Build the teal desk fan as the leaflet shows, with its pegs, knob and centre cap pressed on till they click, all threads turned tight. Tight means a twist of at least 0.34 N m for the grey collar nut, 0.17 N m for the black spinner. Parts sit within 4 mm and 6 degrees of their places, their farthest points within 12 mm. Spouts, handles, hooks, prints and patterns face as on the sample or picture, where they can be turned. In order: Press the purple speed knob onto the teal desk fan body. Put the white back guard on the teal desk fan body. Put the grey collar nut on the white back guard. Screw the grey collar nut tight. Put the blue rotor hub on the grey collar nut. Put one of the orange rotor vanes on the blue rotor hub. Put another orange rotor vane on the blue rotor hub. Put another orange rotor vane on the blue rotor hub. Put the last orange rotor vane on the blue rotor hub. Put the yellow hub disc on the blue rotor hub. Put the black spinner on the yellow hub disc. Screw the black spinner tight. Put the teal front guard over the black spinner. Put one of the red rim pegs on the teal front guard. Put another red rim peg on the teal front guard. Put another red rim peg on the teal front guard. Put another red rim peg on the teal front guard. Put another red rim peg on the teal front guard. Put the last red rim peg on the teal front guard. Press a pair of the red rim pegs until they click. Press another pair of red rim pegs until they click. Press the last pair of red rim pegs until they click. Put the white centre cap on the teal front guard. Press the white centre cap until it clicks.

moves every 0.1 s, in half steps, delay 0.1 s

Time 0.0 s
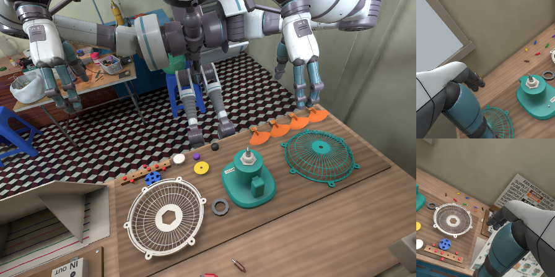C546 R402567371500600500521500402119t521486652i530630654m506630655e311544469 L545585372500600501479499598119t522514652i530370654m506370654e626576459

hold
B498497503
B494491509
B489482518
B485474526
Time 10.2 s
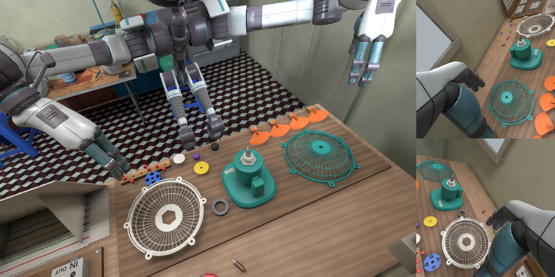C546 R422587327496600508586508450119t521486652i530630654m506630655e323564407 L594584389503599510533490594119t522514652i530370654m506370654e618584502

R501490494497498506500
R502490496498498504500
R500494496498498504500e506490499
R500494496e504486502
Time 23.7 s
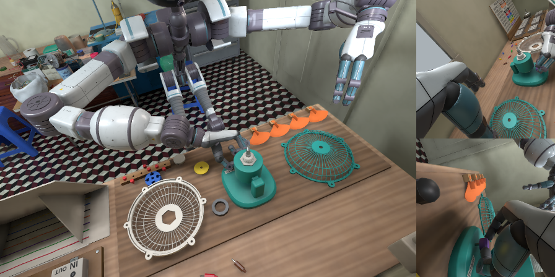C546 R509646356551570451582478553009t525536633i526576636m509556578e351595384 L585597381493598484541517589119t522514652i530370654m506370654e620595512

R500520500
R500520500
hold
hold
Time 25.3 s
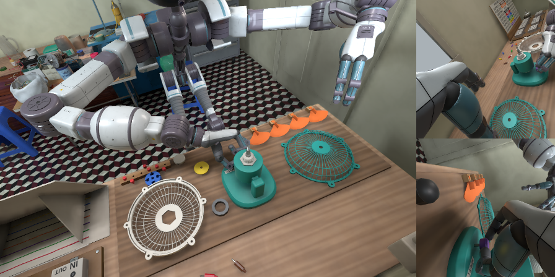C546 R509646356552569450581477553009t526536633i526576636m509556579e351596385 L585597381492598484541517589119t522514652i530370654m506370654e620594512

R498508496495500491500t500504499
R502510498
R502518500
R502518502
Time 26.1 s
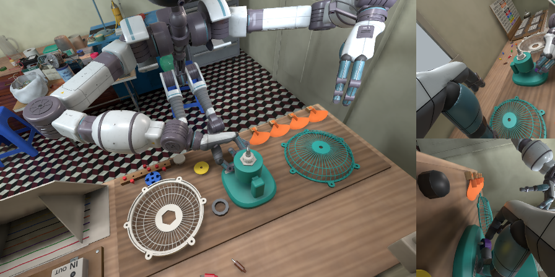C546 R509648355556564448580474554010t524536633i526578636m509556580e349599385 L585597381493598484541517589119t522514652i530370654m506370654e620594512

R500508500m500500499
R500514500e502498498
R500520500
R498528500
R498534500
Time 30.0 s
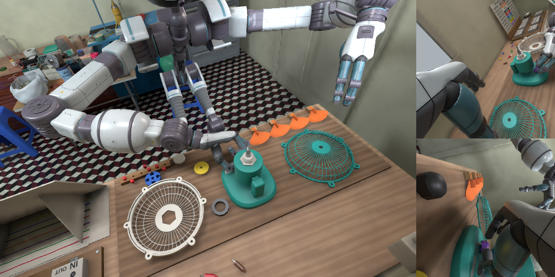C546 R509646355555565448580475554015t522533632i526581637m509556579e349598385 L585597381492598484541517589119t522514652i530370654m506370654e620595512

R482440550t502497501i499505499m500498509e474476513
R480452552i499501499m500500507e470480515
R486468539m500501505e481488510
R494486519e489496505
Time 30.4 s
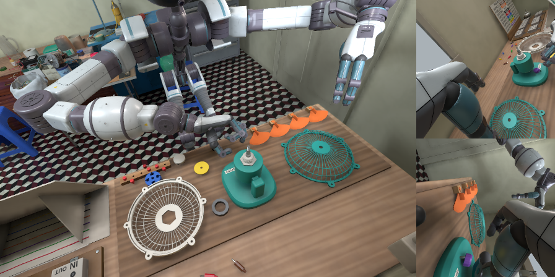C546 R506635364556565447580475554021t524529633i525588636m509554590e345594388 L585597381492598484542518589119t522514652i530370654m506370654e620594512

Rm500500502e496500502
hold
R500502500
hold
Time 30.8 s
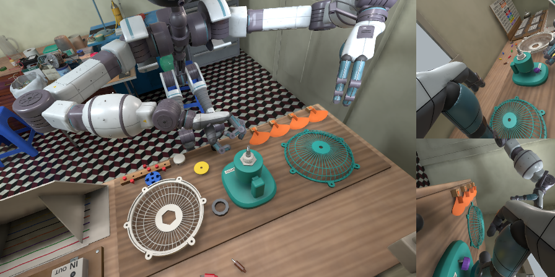C546 R505634366556565448580475554021t524529633i525587635m509554592e343594388 L585597381492598484541517589119t522514652i530370654m506370654e620594512

R502508498496504504500
R507522491489510509500
R512536483482518514500
R515544475478522516500
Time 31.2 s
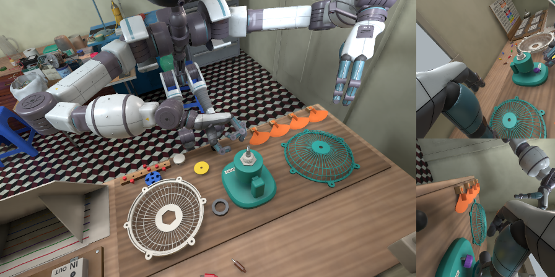C546 R506636364551564443583480552021t524529633i525587635m509554592e345596388 L585597381493598484541517589119t522514652i530370654m506370654e620594512

R515544473476524515500e544552483
R513540475476522515500
R510528485483516512500
R505514492
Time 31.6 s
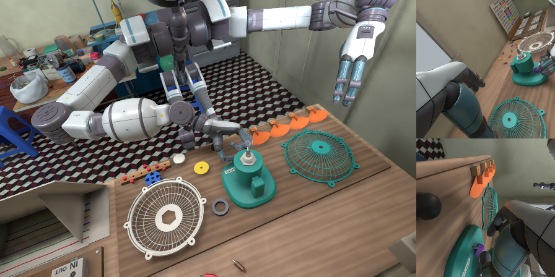C546 R508645359534559427592497540021t524529633i525587635m509554592e352606384 L585597381493598484541517589119t522514652i530370654m506370654e620595512

R500502498496504502500
hold
hold
R503504494
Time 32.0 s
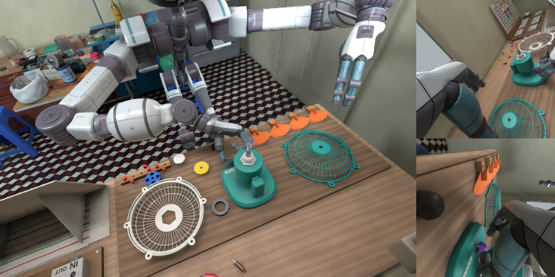C546 R508646358531558424593499538021t524529633i525587635m509554592e355608384 L585597381493598484542517589119t522514652i530370654m506370654e620595512

R507508489
R508512483
R508512483
R508512483
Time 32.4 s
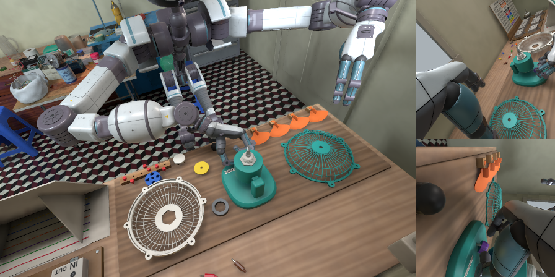C546 R509647356531558425593500538021t524529633i525587635m509554592e356608383 L585597381493598484541517589119t522514652i530370654m506370654e620595512

R508508485500498500500
R507506487
R505504489
R503504492
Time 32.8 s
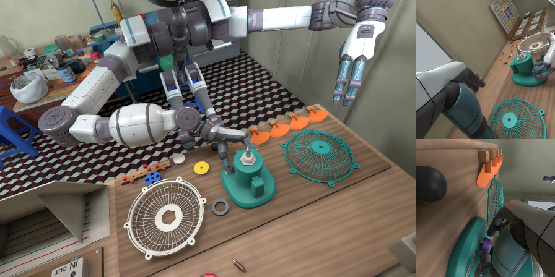C546 R510649353532558425592500539021t524529633i525587635m509554592e357609383 L585597381493598484541517589119t522514652i530370654m506370654e620595512

hold
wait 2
Rt500503500i500496500
Rt500505500i501495500
Ri501495500
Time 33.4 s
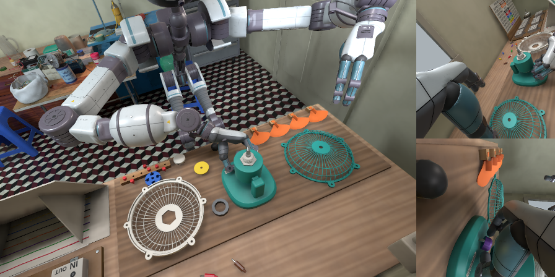C546 R511649352532558425592499539021t524529633i525587635m509554592e358609383 L585597381493598484541517589119t522514652i530370654m506370654e620595512

Ri501495500
Rt500502500i500495500
Ri500495500
Rt500502500i500495500
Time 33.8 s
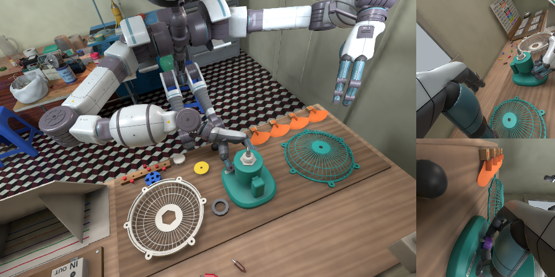C546 R511649352532558425592499539013t524534633i526580635m509554592e358609383 L585597381493598484541517589119t522514652i530370654m506370654e620595512

Rt500499499i500499499
Rt501502498i501497498m500500498
Rt501505497i501495497m500499496
R500498502t501506498
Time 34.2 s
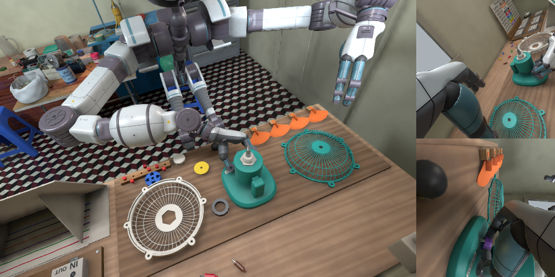C546 R511649352532558425592499539012t524534633i526578635m509554592e358609383 L585597381493598484541517589119t522514652i530370654m506370654e620595512

R497494506t500506499i501494498m500500496
R495488508i501493498m500500496
R495484510m500500496
R494486513t500506498m500500496
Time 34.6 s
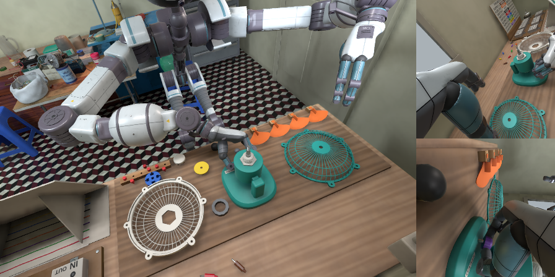C546 R510648353532558425592499539009t524536633i527577635m509554587e357609383 L585597381492598484541517589119t522514652i530370654m506370654e620595512

R494490517m500500496
R494496515
R497498508m500500497
hold
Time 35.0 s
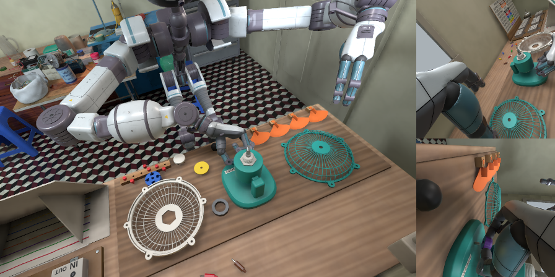C546 R509646356532558425592499539009t524536633i526577635m509554582e356608383 L585597381492598484541517589119t522514652i530370654m506370654e620595512

Rt501506498m500501498
hold
R502500500500502500500
R506500503500514500500m500501499
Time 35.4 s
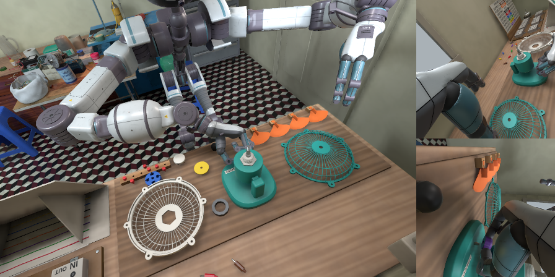C546 R509646356532558425592499539009t524536633i526577635m509555580e356608383 L585597381492598484541517589119t522514652i530370654m506370654e620595512

R514500504500528500500
R517502506500538500500e560534484
R520500504500542500500
R520500504500542500500
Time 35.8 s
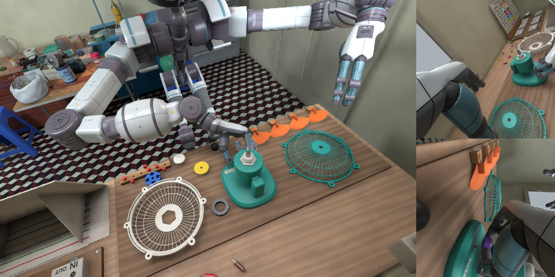C546 R510646356520558421597500524010t524536633i526577635m509556579e362613382 L585597381493598484541517589119t522514652i530370654m506370654e620595512

R520500504500542500500
R520502502498542500500
R522506500498544500500e594522486
R522506500498544502500e598514487
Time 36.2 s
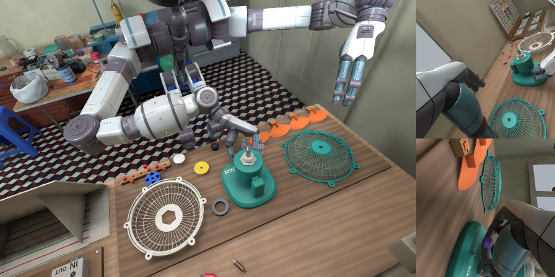C546 R513646356497559419600500496010t524536633i526577635m509556579e378619378 L585597381493598484541517589119t522514652i530370654m506370654e620594512

R520506498498542502500
R516508500500532502500
R510512499500522500500
R504512498498512500500
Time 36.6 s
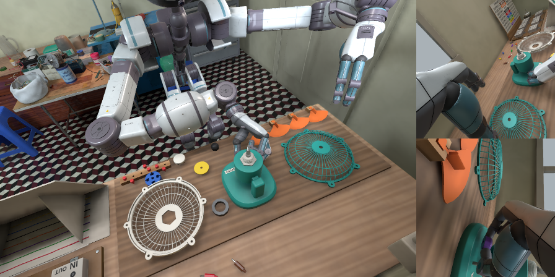C546 R516648356475558423595500470010t524536633i526577635m509556579e395622377 L585597381493598484541517589119t522514652i530370654m506370654e620595512

R502514500
R500510500
hold
hold
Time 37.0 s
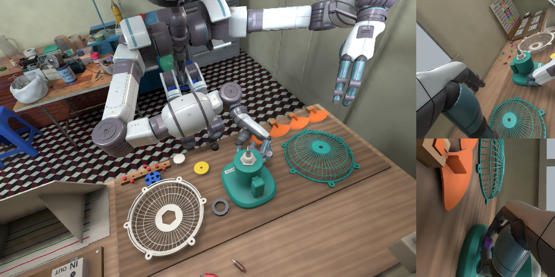C546 R516650356471558424593500465010t524536633i526577635m509556579e398623377 L585597381493598484542517589119t522514652i530370654m506370654e620595512

hold
Rt500503499i500497499
Rt501500500i500499500
Rt500499500i500501500
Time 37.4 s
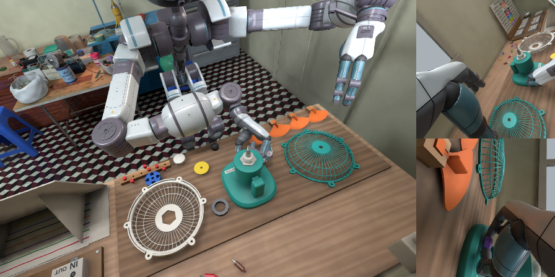C546 R516650356471558424594500465010t524536633i526577635m509556579e398623377 L585597381493598484541517589119t522514652i530370654m506370654e620595512

hold
R500502498t500498500i500501500
Ri500501500
Rt500494500i499505500m500500501
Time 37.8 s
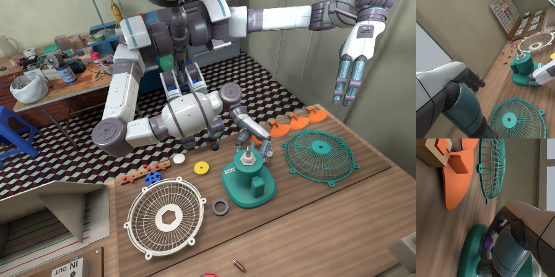C546 R516650356471558424594500465012t524534633i526578635m509556579e398624377 L585597381493598484541517589119t522514652i530370654m506370654e620595512

Rt500491500i499510500m500499506
Rt500494500m500500507
Rt500498500i499505500m500500507
Rt500502500m500500507
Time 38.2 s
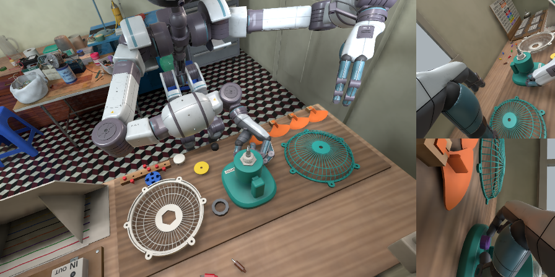C546 R516650356471558424594500465024t524526633i525587635m509555584e398624377 L585597381493598484541517589119t522514652i530370654m506370654e620595512

Rm500499506
Rm500499505
hold
R500498500506500499500
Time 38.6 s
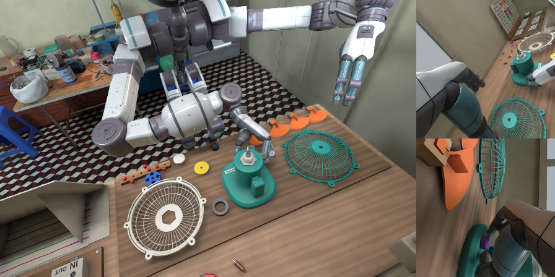C546 R516650356471558424594500465022t524528633i525588635m509554591e398624377 L585597381493598484541517589119t522514652i530370654m506370654e620595512

R500496500517500494500
R500494498527500489500
R498494498534500488500e480500502
R498494496536500488500
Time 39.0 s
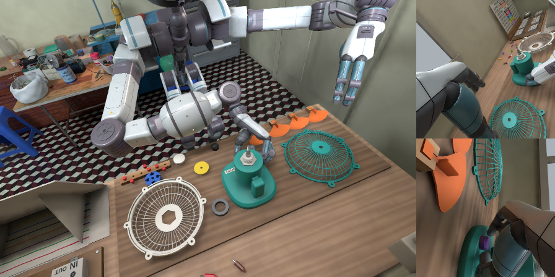C546 R517650357474566430594500465022t524528633i525588635m509554592e397624377 L585597381492598484541517589119t522514652i530370654m506370654e620595512

R498492496534500488500
R500496498534500488500
R498496498532500487500
R498498498525500491500
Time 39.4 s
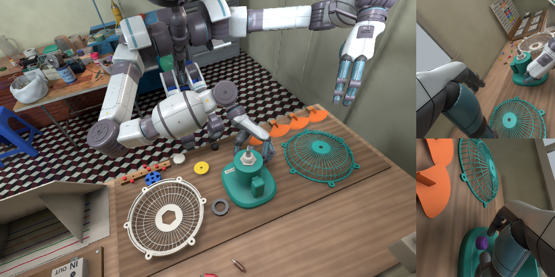C546 R517649357480582447594500465022t524528633i525588635m509554592e393625378 L585597381492598484541517589119t522514652i530370654m506370654e620595512

hold
hold
hold
R502502502502500498500
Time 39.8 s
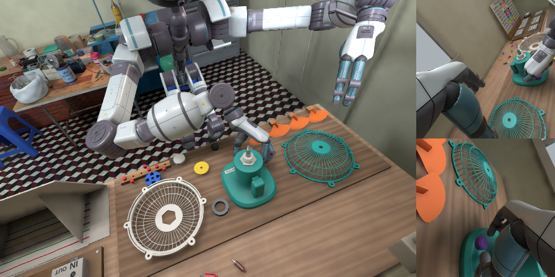C546 R517649357483589457594500465022t524528633i525588635m509554592e391626378 L585597381493598484541517589119t522514652i530370654m506370654e620595512

R502504504506500497500
R499504506508500497500
R499504506506500497500
hold
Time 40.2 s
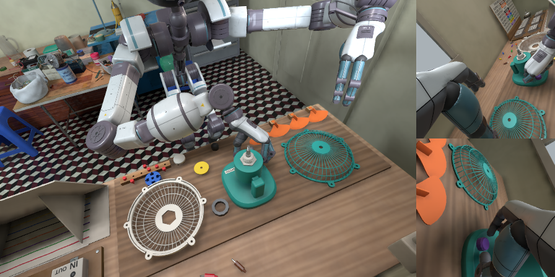C546 R517650358485590460594500465022t524528633i525588635m509554592e391627379 L585597381493598484541517589119t522514652i530370654m506370654e620595512

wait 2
Rt500501500i500498500
Rt500505500i500495500
hold
Ri501495500
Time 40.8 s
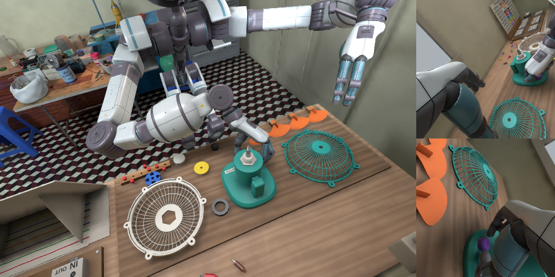C546 R517650358486591461594500465018t524531633i525585635m509554592e390627379 L585597381493598484541517589119t522514652i530370654m506370654e620595512

Rt500502500i501495500
Ri501495500
Rt500502500i500495500
Rt500503500i500495500
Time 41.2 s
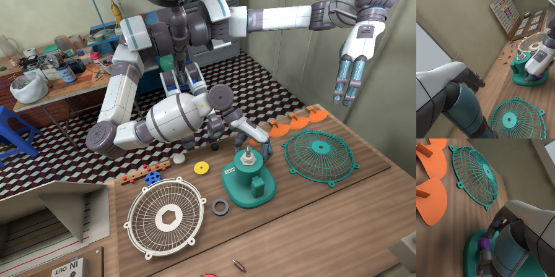C546 R517650358486591461594500465012t524534633i526579635m509554592e390627379 L585597381493598484541517589119t522514652i530370654m506370654e620595512

Rt500504500i500495500
Rt500500499i500499499
Rt501502499i501497498m500500498
R500502500t501505498i501495497m500499496
R500500500t501506498i501494497
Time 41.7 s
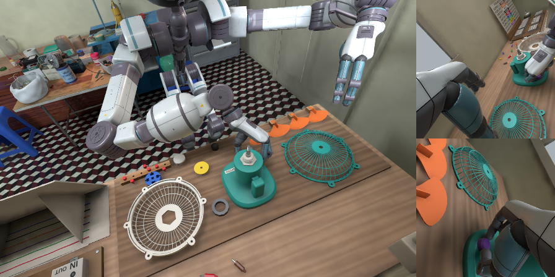C546 R517650358486591461594500465010t524535633i526577635m509554592e390627379 L585597381493598484541517589119t522514652i530370654m506370654e620595512

R500492500t500507498i501493498m500500496
R500482500m500500496
R500476500m500500496
R500476500t501508498i502492497m500500496
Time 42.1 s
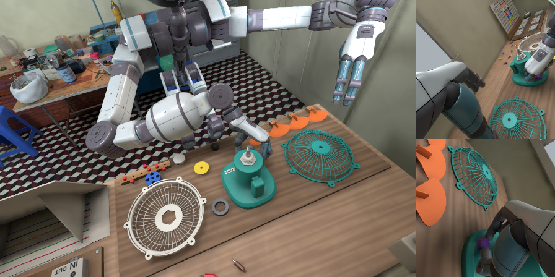C546 R517649358486591461594500465008t524536633i526576635m509554587e391627379 L585597381493598484541517589119t522514652i530370654m506370654e620595512

R500484500t501508497m500500496e503482494
Re500488496
R500498500m500501497
hold
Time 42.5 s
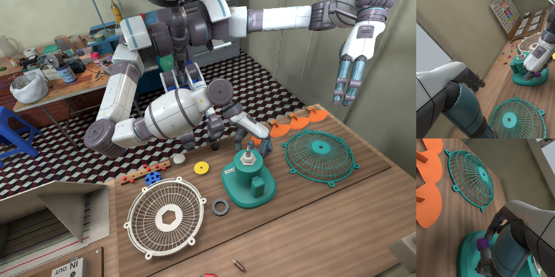C546 R517645358486591461594500465007t524536633i527575636m509553582e391624378 L585597381493598484541517589119t522514652i530370654m506370654e620595512

hold
R494500499498490500500m500501498
R488500501496478498500
R482498500494468497500
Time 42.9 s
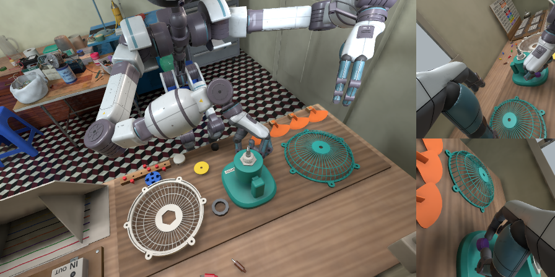C546 R517645359486591460594500467008t524536633i527575636m509555580e390624378 L585597381492598484541517589119t522514652i530370654m506370654e620595512

R480498500494464495500
R482498500494464495500
R482500498494464495500
R482500496494464497500
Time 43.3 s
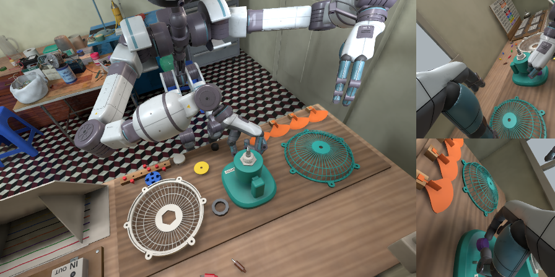C546 R514645358499589454599496489008t524536633i527575636m509555579e380625380 L585597381492598484542517589119t522514652i530370654m506370654e620595512

R482500496496464498500
R484502496498464498500
R485502494500464500500
R485504492500464500500e471484505
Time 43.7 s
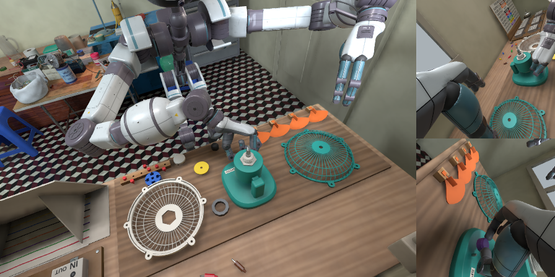C546 R511645358512587453599494515008t524536633i527575636m509555579e370624382 L585597381492598484541518589119t522514652i530370654m506370654e620595512

R485502490500464500500
R487502491500466498500
R489502493502470498500
R492502495502480500500
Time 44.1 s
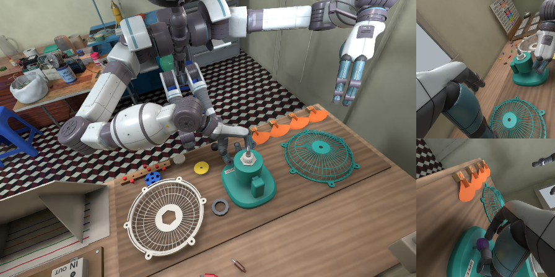C546 R509645356524587456592494538008t524536633i527575636m509555579e365622383 L585597381492598484541517589119t522514652i530370654m506370654e620595512

hold
hold
hold
R502504500498502502500
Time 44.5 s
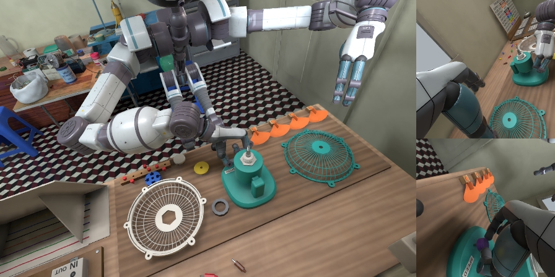C546 R508645356528587459588494546008t524536633i527575636m509555579e364622383 L585597381493598484541517589119t522514652i530370654m506370654e620595512

R502508502
R502510502
R500508500
R500510500
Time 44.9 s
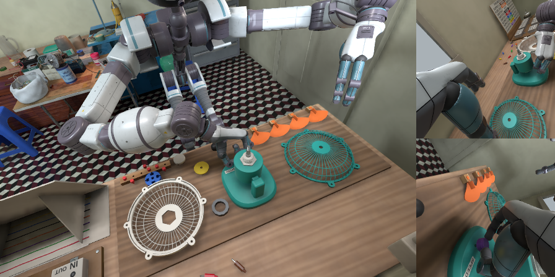C546 R508646356527587458589495546008t524536633i527575636m509555579e365622383 L585597381493598484541517589119t522514652i530370654m506370654e620595512

R500512500
hold
R500502500498500500500
hold
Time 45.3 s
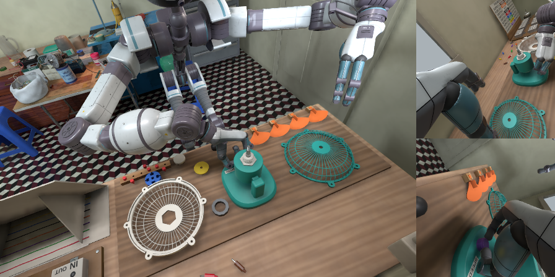C546 R508648356526587458589495546008t524536633i527575636m509555579e365623383 L585597381493598484541517589119t522514652i530370654m506370654e620595512

hold
hold
R500510500
R500518500
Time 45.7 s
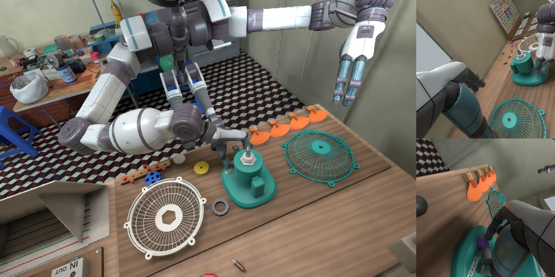C546 R508648356527587457589495546008t524536633i527575636m509555579e364623383 L585597381493598484541517589119t522514652i530370654m506370654e620595512

R500526500t502508497i500492496m500501500
R500530500
R500538498
R500542498t502507498
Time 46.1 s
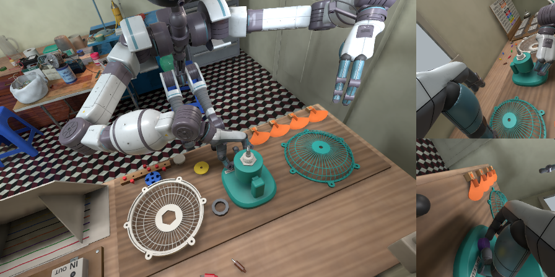C546 R508650356527586457589495546009t523537633i526575635m509556579e364624384 L585597381493598484541518589119t522514652i530370654m506370654e620595512

R502540498
hold
hold
R504538498
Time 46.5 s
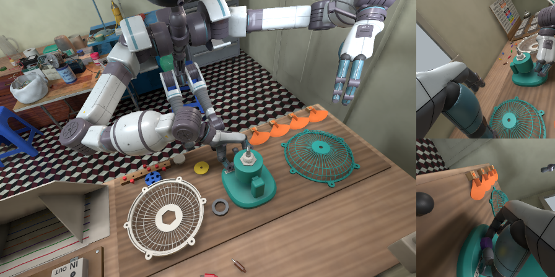C546 R508651356527586457589495546009t521537631i526577635m509556579e364625384 L585596381493598484542518589119t522514652i530370654m506370654e620595512

R504542498
R504548498
R504550498
R502550498
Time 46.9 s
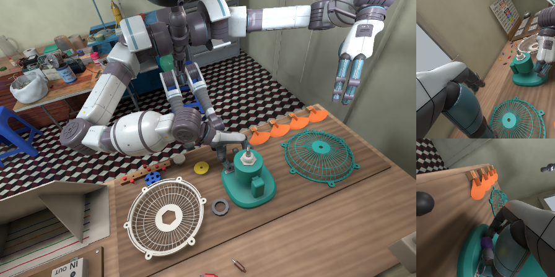C546 R508652356528586457589494545009t522536632i527577633m509556579e364626384 L585596381493598484542518589119t522514652i530370654m506370654e620595512

hold
hold
R502538500
R502526500500500504500e500498500
R502514500
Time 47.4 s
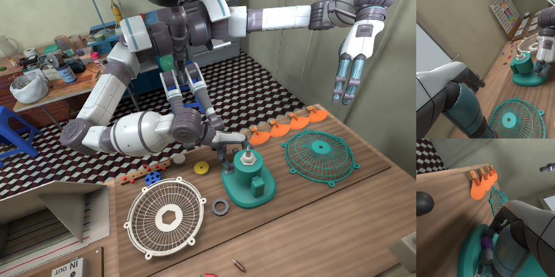C546 R508652356528586458589494545009t522536632i527577633m509556579e364626384 L585596381493598484541518589119t522514652i530370654m506370654e620595512

R502506500
R502504500
hold
hold
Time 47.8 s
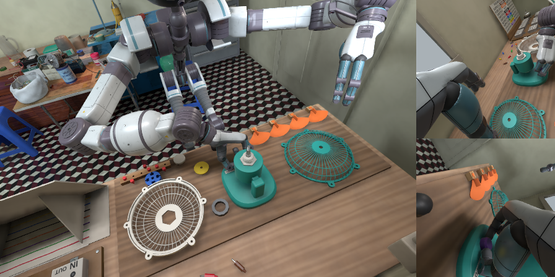C546 R508651356527587458589495545010t523536633i526576635m509556579e364624384 L585597381493598484541517589119t522514652i530370654m506370654e620595512

hold
R502506498t501504499i501495499
Rt500500499i500499500
R502504498t500499500i500501500
R502502498
R502494498t500499500i500501500
R502482500t500499500i500501500
R500464502t500494501i499505500m500500501
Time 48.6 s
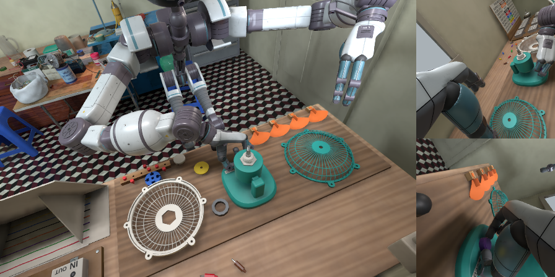C546 R508650356526587457589495545013t523534634i526578635m509556579e364624384 L585597381493598484541517589119t522514652i530370654m506370654e620595512

R497450510t501492500i499510500m500499506
R489440531t501495500m500500507
R480440550t501499499i499505500m500500507
R480452550m500500507e480472500
